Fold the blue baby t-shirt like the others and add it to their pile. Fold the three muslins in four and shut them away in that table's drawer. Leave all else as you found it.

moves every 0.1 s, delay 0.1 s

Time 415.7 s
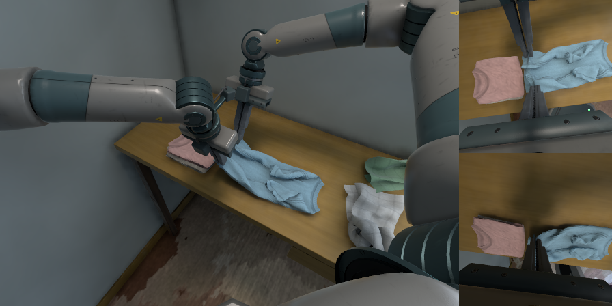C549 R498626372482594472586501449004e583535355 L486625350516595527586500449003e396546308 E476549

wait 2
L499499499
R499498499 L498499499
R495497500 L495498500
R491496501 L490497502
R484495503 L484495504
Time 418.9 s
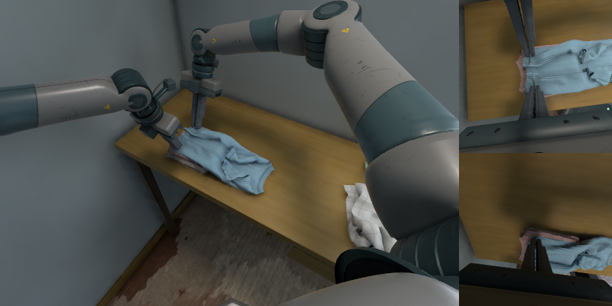C549 R463633393482594472586501449004e542545364 L450633371516595527586500449003e376553298 E476549

R493499503 L493499503
R493498503 L493498503
R495492502 L493492501
R497485503 L495485498
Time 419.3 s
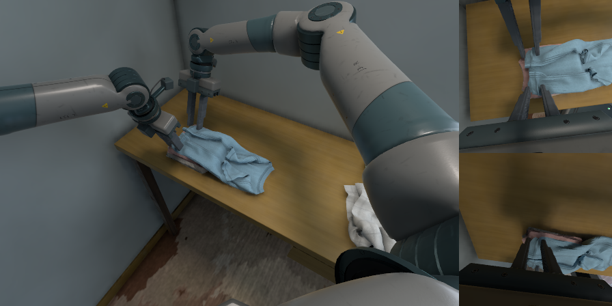C549 R461633394482594472586501449028e540546363 L448633372516595527586500449028e376553297 E476549

R500478503 L496478496
R502475502500500500503e495488499 L498476495500500500503
R507477499 L504477494
R513481494 L512481491
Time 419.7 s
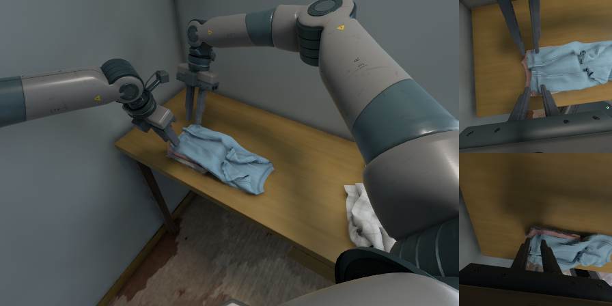C549 R461627395482594472586501449030e539543363 L447627372516595527586500449031e374550296 E476549

R523485487 L523485485e510488506
R532487482 L533487480
R541489477 L541489475
R545490473 L546491472
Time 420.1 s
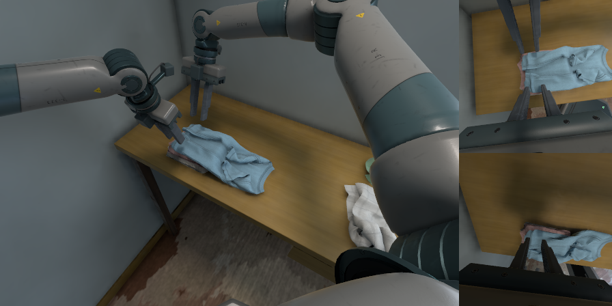C549 R468621392482594472586501449031e548537363 L453621368516595527586500449031e376545297 E476549

R546493472 L547493471
R545495472 L546495471
R543498473 L543498473
R540500474e541496489 L541500474
